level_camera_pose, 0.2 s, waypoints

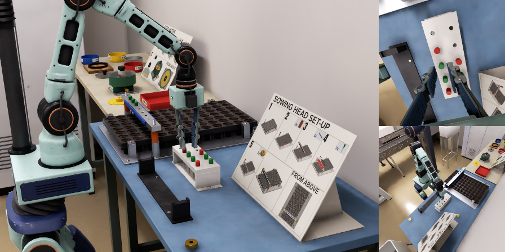R -26 658 1694, 0 100 0, 93 0 36, 27. Base. Camera 1656, -1 34 94, 100 4 0
R493665673500600500593500536027 B500500500

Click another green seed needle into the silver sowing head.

R493669674501600500594499535027 B500501500
